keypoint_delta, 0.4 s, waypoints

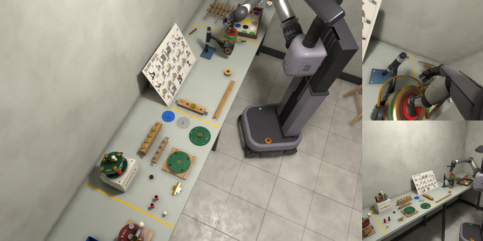R 281 1253 1373, 0 100 0, -33 0 94, 49, tips 14 7 105, 20 69 105, 5 69 105, -8 34 56. Base. Camera 1515, 0 87 50, 100 0 0

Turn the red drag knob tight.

R499500514495501514505500487t504518498i500500500m500500500r500500500 B500500500
